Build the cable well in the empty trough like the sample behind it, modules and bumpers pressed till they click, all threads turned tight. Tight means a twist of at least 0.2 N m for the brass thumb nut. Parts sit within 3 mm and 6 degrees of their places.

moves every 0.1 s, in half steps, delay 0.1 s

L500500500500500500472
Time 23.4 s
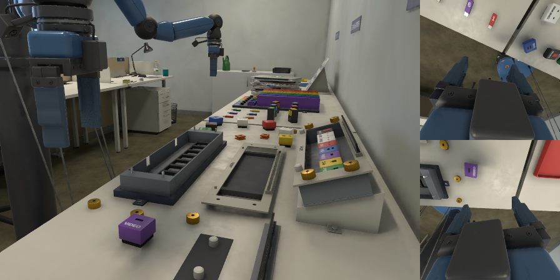C516 R455533356500600500496500400094e412483424 L504533634500600500496500400094e434483596

R500500508 L494500502
R500500521 L487500506500498500500
R500502548 L473502515500494500500
R501502577 L457506522500490500500
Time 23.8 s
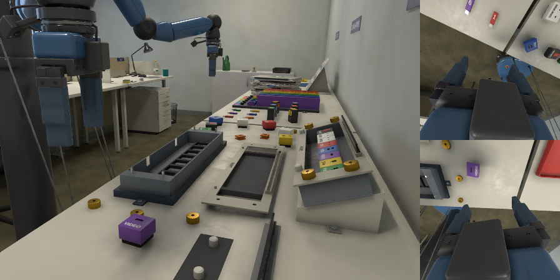C516 R455533360500600500496500400094e412484425 L502533634500600500497500400087e433484596

R502504602 L438508530500486500500
R501506619 L426508538500484500500
R502508627 L428510537500486500500
R503508631 L438508530500488500500
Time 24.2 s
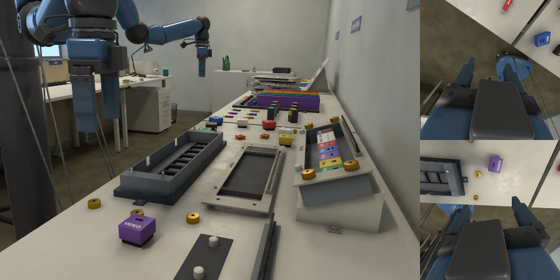C516 R456535383500600499496499400094e406492441 L488535642500600500508500400066e425488596

R504508620 L454506521501490502500
R505506603 L471502513501492502500
R503506577 L485502507
R503504549 L496500501
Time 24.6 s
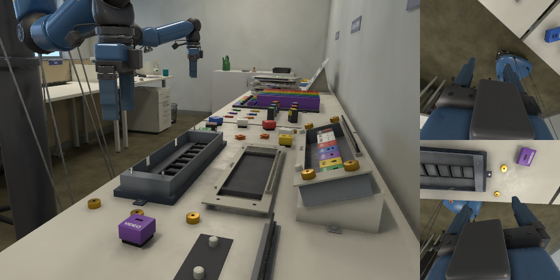C516 R456536408500600499496499400094e397496456 L479536646500600500515500401066e418490595

R502502527
hold
hold
hold
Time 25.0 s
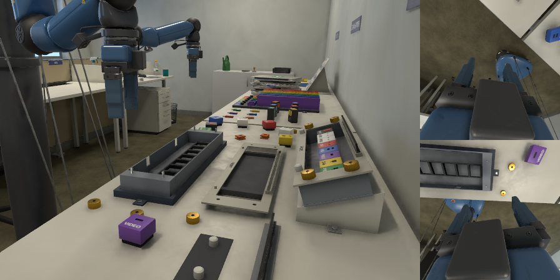C516 R457536413500600500496500400094e394497459 L479536646500600500515500401066e418490595

B502499498
R500500500 B507495493
B514489486
L505500496500500500500 B521483479
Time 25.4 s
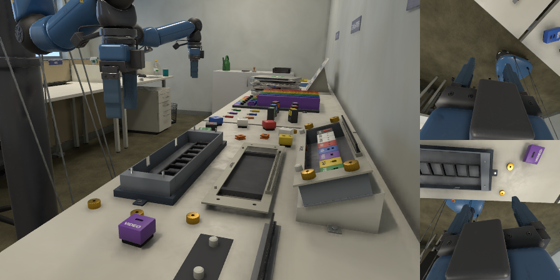C516 R456536411500600500494500400094e395497458 L482537643500600500513500401066e420490594

B526479473
L506498492 B530476469
B532474467
B533474467
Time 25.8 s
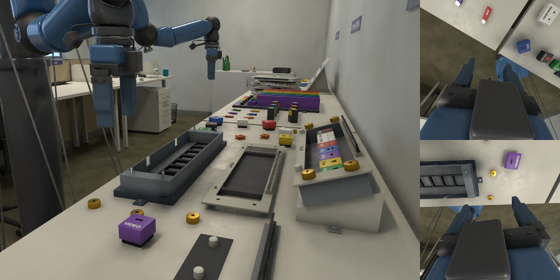C516 R459537393500600500486500401094e400497447 L505537622500600500505500400066e436490580

B531475467
B529477469
B525479473
B520483479
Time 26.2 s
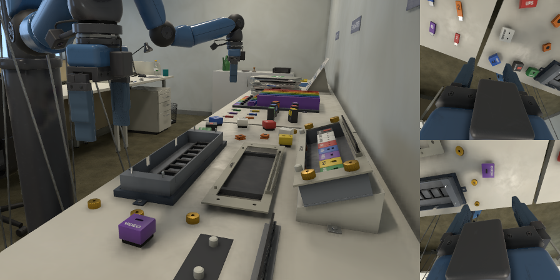C516 R459537372500600500476500403094e406497432 L527537596500600500495500400066e456490561

B515489485
B508494491
L497500507
hold
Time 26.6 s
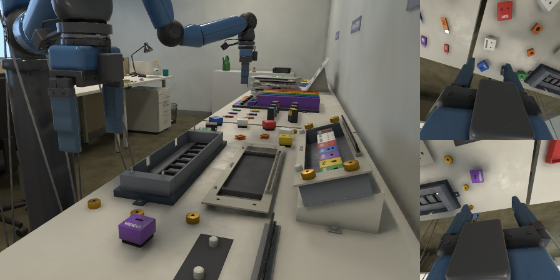C516 R458537363500600500472500404094e408497424 L536536584500600501491501400066e464490550

hold
hold
hold
hold
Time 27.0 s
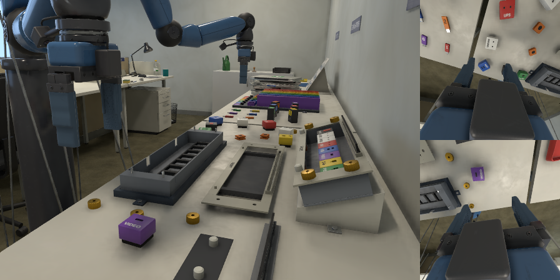C516 R457536365500600500472500404094e408497424 L534536586500600500491500400066e464490551

R501504497 L501502497 B500500500
R498510501e500512500 L498512501e500512500
R498522504e500526500 L498526504e500526500
R498536504e500536500 L498536504e500536500
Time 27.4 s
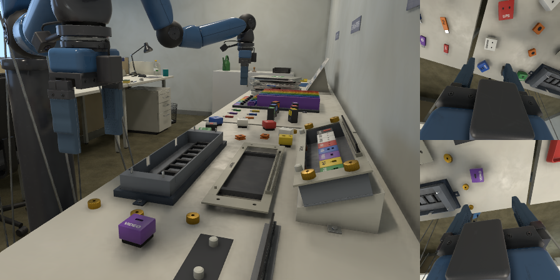C516 R458539364500600500472500404094e408498424 L535539585500600500491500400066e464491551

R500548500e498540501 L500546500e500540500
R502550499e498542501 L501550497e499542498
R502544499e500542500 L501544497e500542500
R500542500e500540500 L502540499e500540500
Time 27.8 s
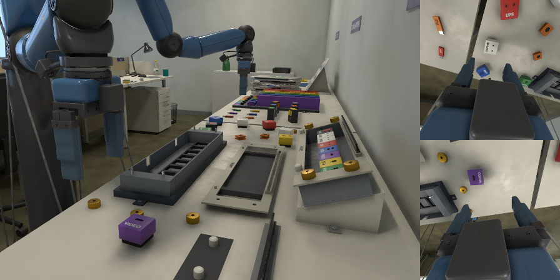C516 R458549365500600500472500404094e408506425 L535549585500600500491500400066e463500551

R498536501e500540500 L500536500e500538500
R498534501e500540500 L498536501e500540500
R500538500e502540499 L498540501e500540500
R500542500e500540500 L500540500e500540500
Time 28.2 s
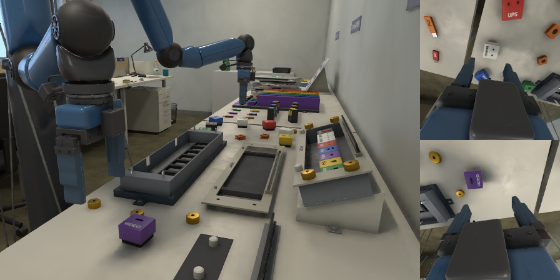C516 R458558365500600500472500404094e408515425 L535558585500600500491500400066e464509550

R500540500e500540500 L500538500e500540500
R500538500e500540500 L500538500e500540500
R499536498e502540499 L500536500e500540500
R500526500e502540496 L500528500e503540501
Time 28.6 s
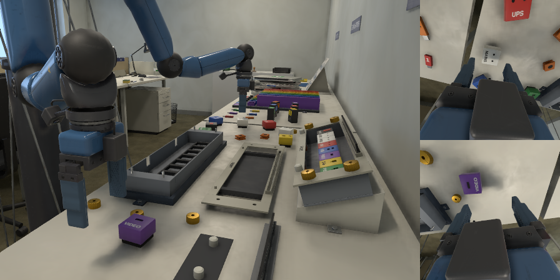C516 R458567365500600500472500404094e408524425 L535567585500600500491500400066e463518551

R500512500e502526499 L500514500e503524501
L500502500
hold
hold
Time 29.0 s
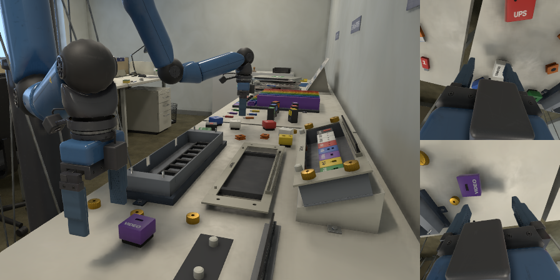C516 R458569365500600500472500404094e408530424 L535569585500600500491500400066e464523551

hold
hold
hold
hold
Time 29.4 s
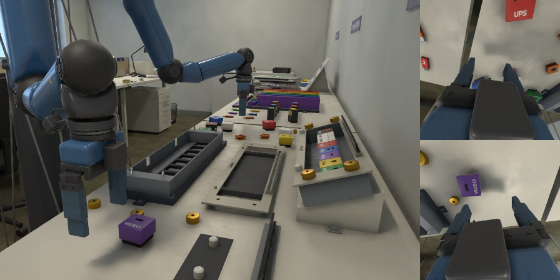C516 R458569365500600500472500404094e408530424 L535569585500600500491500400066e464523551

L492502491
L480504479500502500500
L466506462
L458508450500502500500
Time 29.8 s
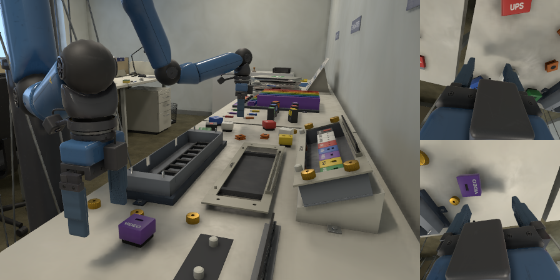C516 R458569365500600500472500404094e408530424 L532570582500600500490500401066e462524549

L465508458500502500500
L477506474
L488504488498502501500
hold
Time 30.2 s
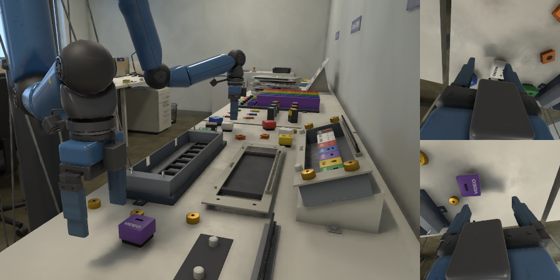C516 R458569365500600500472500404094e408530424 L526571574500600501489501401066e453527544

L500500500500500500500
hold
hold
L494498494
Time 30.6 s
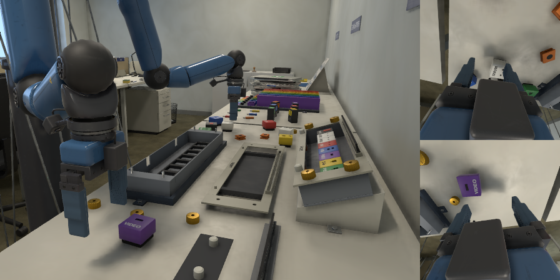C516 R458569365500600500472500404094e408530424 L525572574500600500488500401066e452528544

L488500488500502500500
L479500477
L471500471500502500500
L476498475500504500500
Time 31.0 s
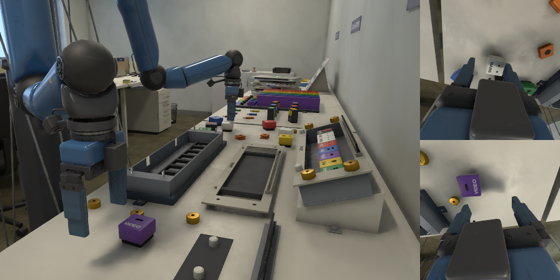C516 R458569365500600500472500404094e408530424 L522572570500600500487500401066e450528542

L483498484
L493500492
hold
hold
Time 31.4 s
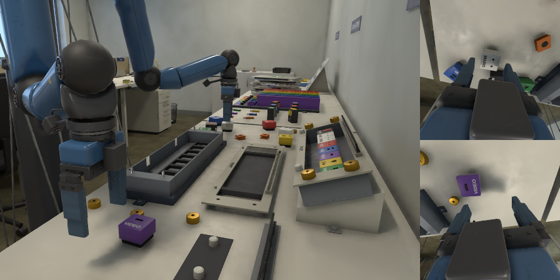C516 R458569365500600500472500404094e408530424 L519571567500600500486500401066e445529540

hold
hold
L500506500
L500516500500502500500
L498526501
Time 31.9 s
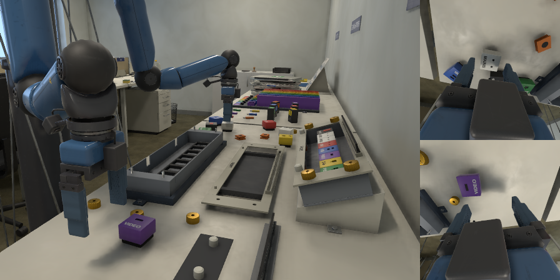C516 R458569365500600500472500404094e408530424 L519572567500600500486500401066e445529540

L498534501500500500487
L500528500
L500518500
L500508500
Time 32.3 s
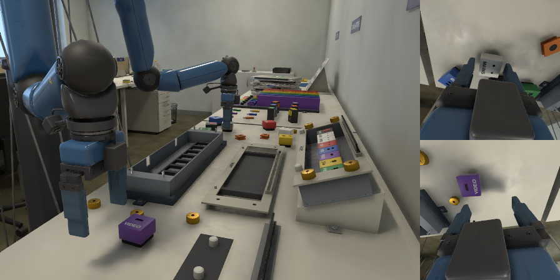C516 R458569365500600500472500404094e408530424 L519578567500600500485500401062e444529540

hold
hold
L500500500500500500460
L500500500500500500460
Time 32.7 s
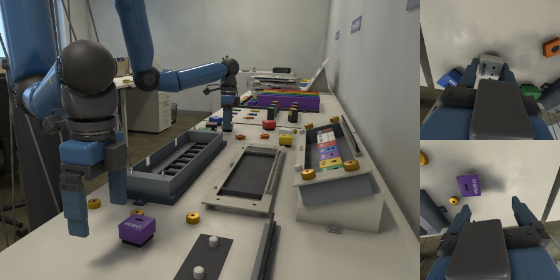C516 R458569365500600500472500404094e408530424 L519579567500600500485500401053e444529540

L500500500500500500490
L500500500500500500490
L500500500500500500490
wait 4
L500486500
L499470498
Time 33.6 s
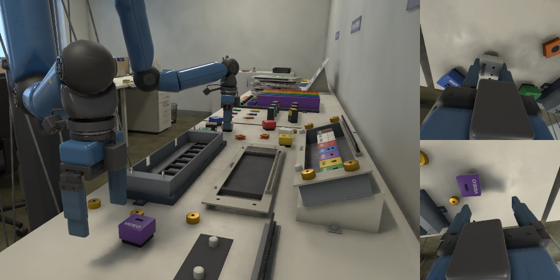C516 R458569365500600500472500404094e408530424 L519579567500600500485500401044e444529540

L498446497
L494428487500494500500
L483440449499476498500
L469464409499456498500
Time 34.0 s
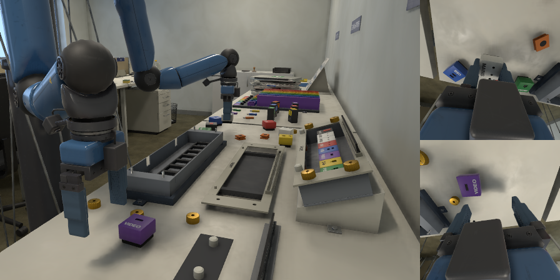C516 R458569365500600500472500404094e408530424 L518568566500600500487500401044e445529540

L458482388499448498500
L456488381498444497500
L456492381497442495500
L456494381495444496500
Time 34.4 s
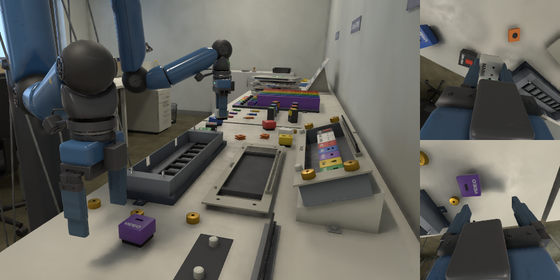C516 R458569365500600500472500404094e408530424 L510562543503600501524500403044e434530535

L456496381493444500500
L456496381493442500500
L455498380493442500500
L457498379492444502500
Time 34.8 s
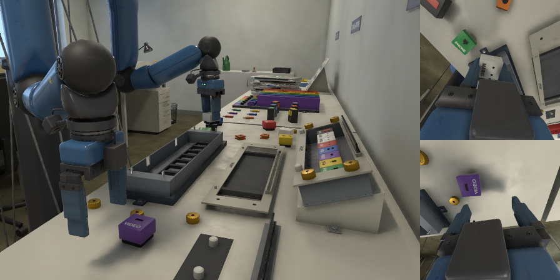C516 R458569365500600500472500404094e408530424 L501561517505600500563497422044e426530537

L456498381492444502500
L459500385492446502500
L464504402495454503500
L471508424499464505500
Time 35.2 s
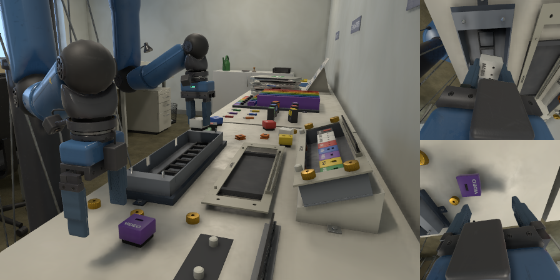C516 R458569365500600500472500404094e408530424 L492561491505600497589494455044e429530537

L481518458502478508500
L492524486504492507500
L497516499503498505500
hold
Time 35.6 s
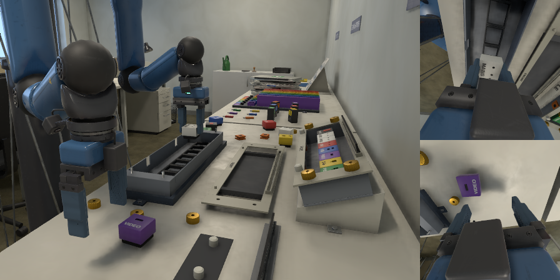C516 R458569365500600500472500404094e408530424 L487564480501600499596499472044e433530534

hold
L500500500
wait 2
L502516499
L503530498
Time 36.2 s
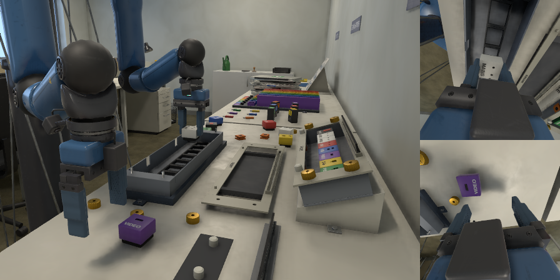C516 R458569365500600500472500404094e408530424 L487565481500600500596500472044e433530534

L502532499
L500528500
L498528501
L500528500
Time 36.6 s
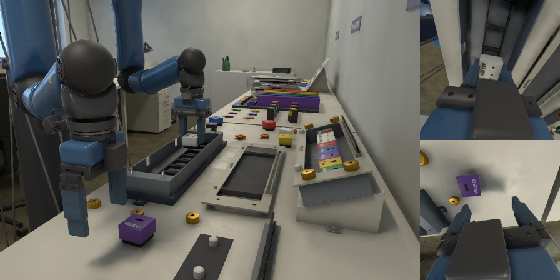C516 R458569365500600500472500404094e408530424 L488571480500600500596500472044e432530535

L500528500
L500528500
L500530500
L500532500
